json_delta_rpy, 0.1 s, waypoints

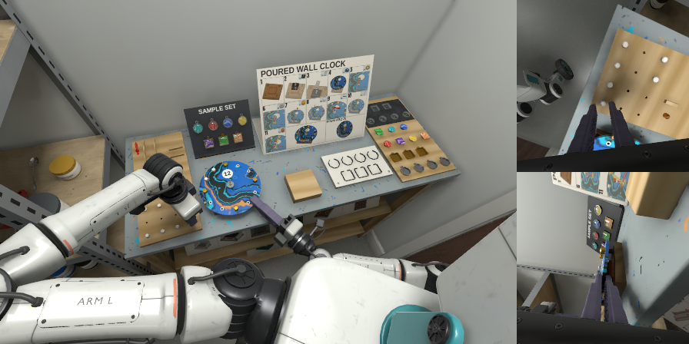R 336 309 42, 39 92 0, 0 0 -100, 6. L 205 464 62, 1 0 -100, 38 92 1, 24. Base. Camera 23 207 744, 51 16 -85, 36 -93 4

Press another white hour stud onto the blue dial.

{"right": {"position": {"x": 0.2, "y": 0.1, "z": -0.2}, "rotation": {"roll": 0.1, "pitch": 0.0, "yaw": 0.7}, "grip": 0.00}, "left": {"position": {"x": 1.2, "y": 0.2, "z": 0.1}, "rotation": {"roll": -0.1, "pitch": 0.7, "yaw": -0.3}}}
